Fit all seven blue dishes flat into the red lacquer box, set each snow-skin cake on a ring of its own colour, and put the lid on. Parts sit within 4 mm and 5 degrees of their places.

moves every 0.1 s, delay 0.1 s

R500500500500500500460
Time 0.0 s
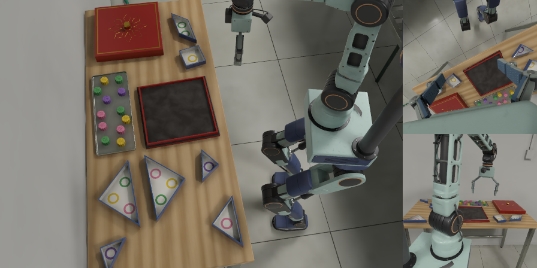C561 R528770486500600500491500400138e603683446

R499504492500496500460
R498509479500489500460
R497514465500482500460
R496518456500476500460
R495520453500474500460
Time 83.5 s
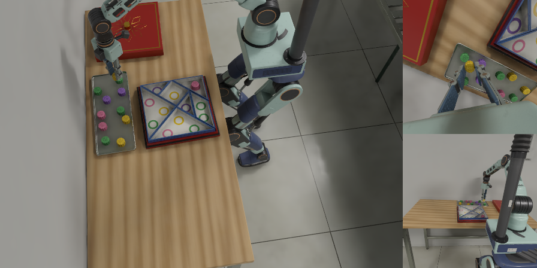C561 R413822501499600500578501437028e485715531

R552500486
R553500486
R553500485
R552500485
R553500485
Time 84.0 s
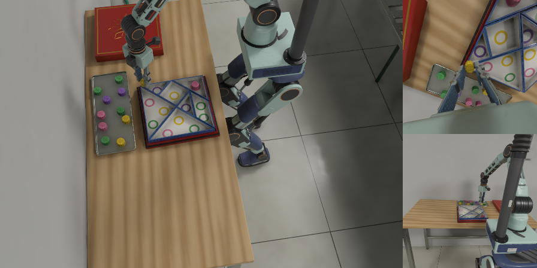C561 R438821493499600500578501437028e501700528

R553501486
R549503487
R537505490
R525506493
R512504496
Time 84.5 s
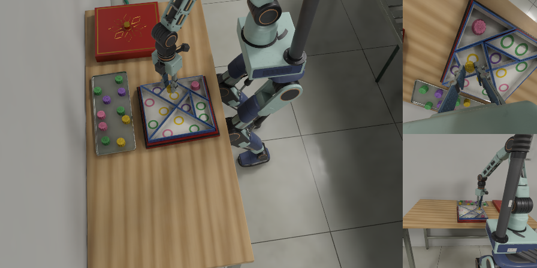C561 R464823486499600500578501437028e515692526

hold
hold
hold
R500507501
R500514501
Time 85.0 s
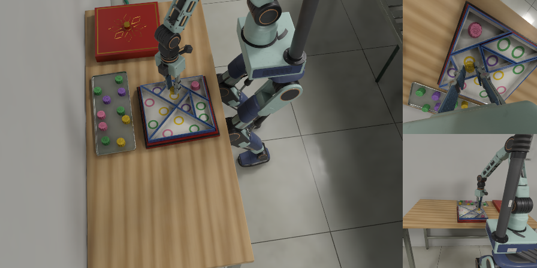C561 R467824485500600500578500437028e516692525

R499517501
R499515500
R500509500
R501505500500500500511
hold
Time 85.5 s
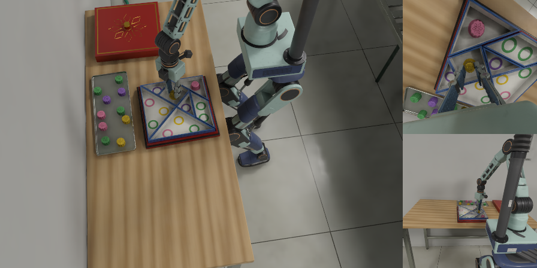C561 R467831485500600500578500437028e511695523

hold
hold
R500498500
R499490500
R496482501
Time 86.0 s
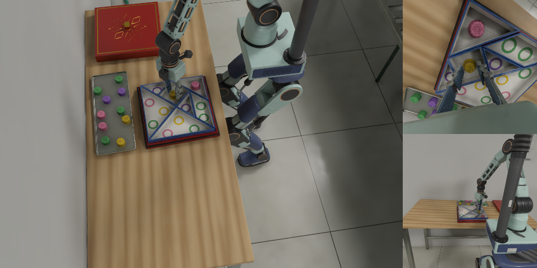C561 R467831485500600500578500437039e511695523

R479483507
R461490514500501500503
R451497519
R450499520e473516511
R450500519
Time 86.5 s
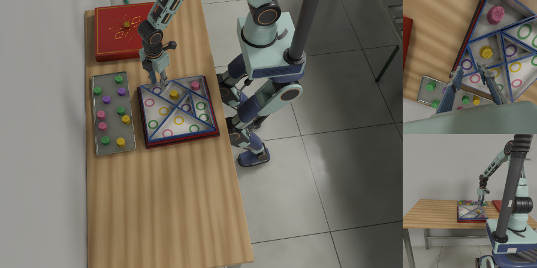C561 R451825492500600500577500437042e508696527

R449500518
R449500519
R450501519
R451502518
R454503517
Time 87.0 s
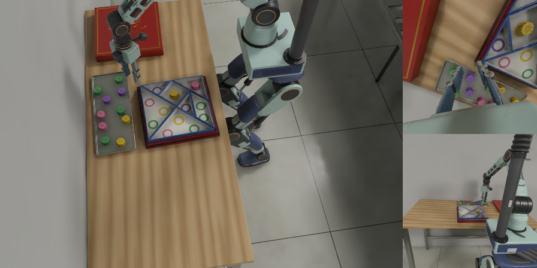C561 R426825501501600500577500437042e493707532

R464505514
R477506509
R489504504
hold
hold
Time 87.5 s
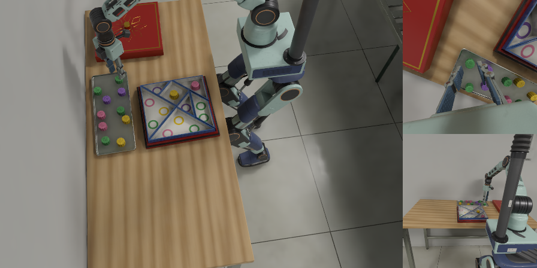C561 R410827508500600500577500437042e483717534

hold
R500507499
R500515499
R500519500
R500517500
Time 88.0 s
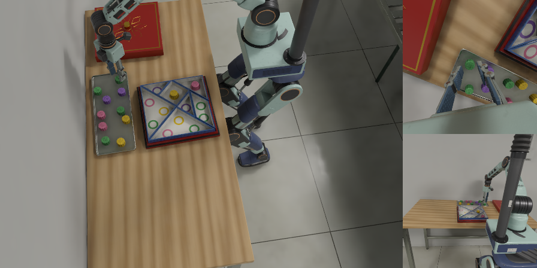C561 R410830507500600500577500437042e483718533

R500511500
R500505500
R500501500
hold
R500500500500499500485
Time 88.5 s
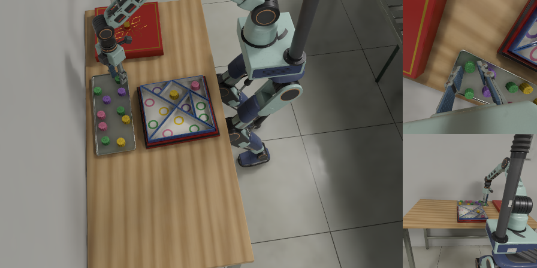C561 R410835507500600500577500437042e481720533

hold
R500500500
hold
R500499500
R500492500
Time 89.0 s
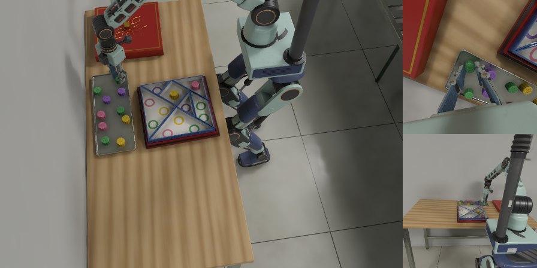C561 R410835507500600500578500437029e481720533

R500484500
R500475500
R504471498500501500500
R520477492500502500500
R537487485500502499500
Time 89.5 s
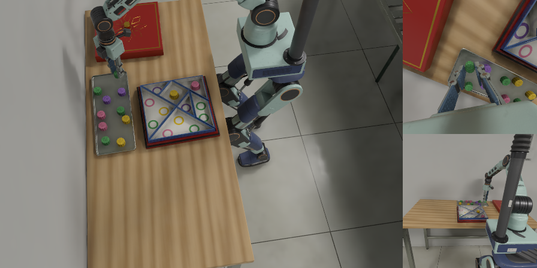C561 R411824507499600500577501436028e485716534

R546494482500502499500
R548497481500503500500
R547499482500503500500
R548500481500503499500
R547500481500503499500
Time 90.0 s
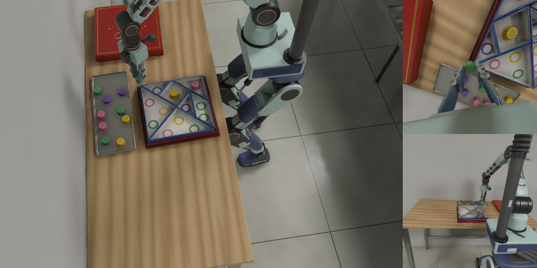C561 R436821497499600500574501433028e499702530

R547500481500503499500
R547500482500502499500
R548500481500502499500
R548500481500503499500
R547500481500503499500
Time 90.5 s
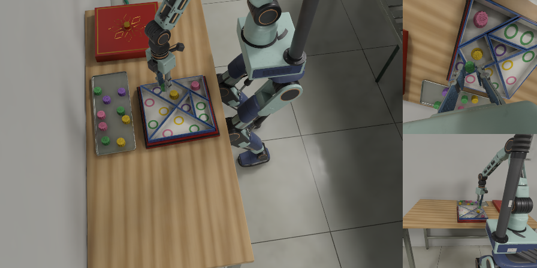C561 R462822486499600500570501429028e513693526

R546500482500502499500
R547500481500502499500
R546501482500503499500
R543503483500503499500
R534505487500502499500
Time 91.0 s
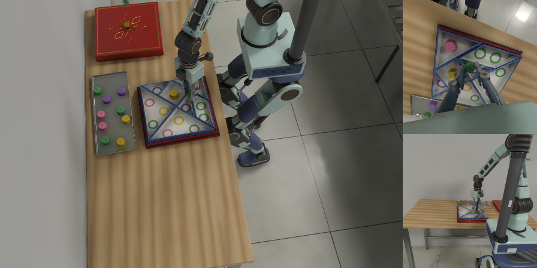C561 R484822477499600500567501426028e525689523

R522506491
R510504495
hold
hold
hold
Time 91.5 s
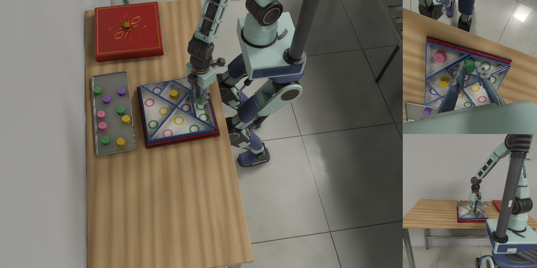C561 R495824473500600500566500425028e528688521

R500502500
R499504499
R499509499
R500512500
R500513500
